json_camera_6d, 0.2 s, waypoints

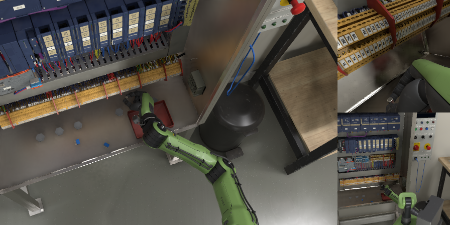R -153 -51 1457, -77 -17 61, 47 -81 36, 0, tips 15 38 124, 16 58 125, 7 45 62, -10 43 56. Camera 1406, 11 -36 -93
{"arm": {"position": [-0.153, -0.051, 1.457], "rotation": [-0.433, -0.560, -0.706, 0.466, -0.810, 0.356], "gripper": 0.000, "thumb": [0.015, 0.038, 0.124], "index": [0.016, 0.058, 0.125], "middle": [0.007, 0.045, 0.062], "ring": [-0.010, 0.043, 0.056]}}

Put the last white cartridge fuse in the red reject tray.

{"arm": {"position": [-0.111, -0.039, 1.444], "rotation": [-0.434, -0.608, -0.665, 0.557, -0.761, 0.333], "gripper": 0.000, "thumb": [0.016, 0.047, 0.122], "index": [0.017, 0.051, 0.123], "middle": [0.007, 0.045, 0.062], "ring": [-0.010, 0.042, 0.056]}}
